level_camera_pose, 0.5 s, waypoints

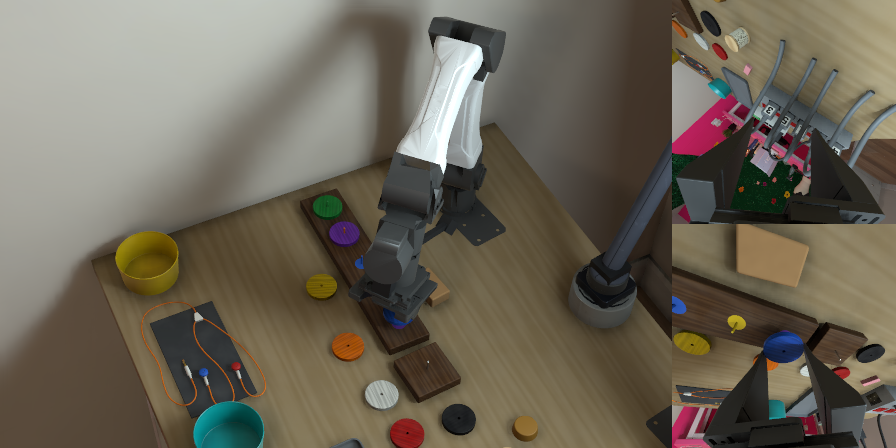R 94 1376 1031, -12 97 -21, 86 0 -51, 48. L 348 1290 632, -71 71 3, 38 41 -83, 75. Camera 1433, 0 75 66, 100 0 0
R524844508488597479586500449048 L587823408429571503538541417075

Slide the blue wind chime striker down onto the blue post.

R514841528483597481574500433038
